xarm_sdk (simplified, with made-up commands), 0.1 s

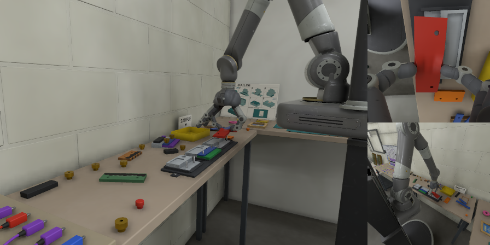R 415 36 878, 1 0 -100, 99 14 1, 39, tips 0 -32 158, 30 119 162, 0 30 161, -30 117 163. Base. Camera -129 963 1085, 64 -75 -17, -76 -65 1
arm.set_servo_cartesian([414.7, 35.7, 877.7, 179.2, -0.1, 98.1])
arm.set_gripper_position(215)
arm.move_thumb(0.0, -32.0, 158.0)
arm.move_index(30.3, 119.1, 161.7)
arm.move_middle(0.0, 29.8, 160.6)
arm.move_ring(-30.3, 117.0, 163.2)
base.move(0.0, 0.0, 0.0)

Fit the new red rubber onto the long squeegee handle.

arm.set_servo_cartesian([413.0, 43.1, 867.2, 179.1, -0.1, 102.3])
arm.set_gripper_position(201)
arm.move_thumb(0.0, -30.7, 157.0)
arm.move_index(30.3, 119.5, 161.3)
arm.move_middle(0.0, 28.0, 159.8)
arm.move_ring(-30.3, 120.1, 161.1)
